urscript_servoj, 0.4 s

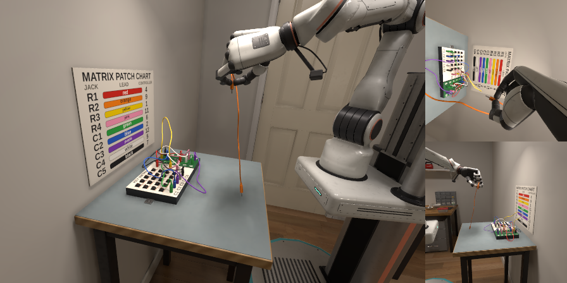R joints -34 -20 126 132 -69 -135, 516 33 381, 25 -78 -58, 95 31 0, 0, tips 24 54 155, 27 78 157, 9 64 89, -15 61 79, -32 59 72. Torso joints 516. Base. Camera 557 677 413, 0 -94 -34, -100 -3 9
servoj([-0.5855, -0.3466, 2.2039, 2.2977, -1.1998, -2.3580])
rq_move(255)
set_thumb([0.024, 0.054, 0.155])
set_index([0.027, 0.078, 0.157])
set_middle([0.009, 0.064, 0.089])
set_ring([-0.015, 0.061, 0.079])
set_little([-0.032, 0.059, 0.072])
set_torso([0.516])
set_base([0.000, 0.000, 0.0000])

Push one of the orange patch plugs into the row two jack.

servoj([-0.5464, -0.3568, 2.2166, 2.2720, -1.1557, -2.3842])
set_thumb([0.031, 0.078, 0.141])
set_index([0.031, 0.057, 0.143])
set_ring([-0.015, 0.061, 0.080])
set_little([-0.031, 0.059, 0.072])
set_base([0.000, 0.000, -0.0001])
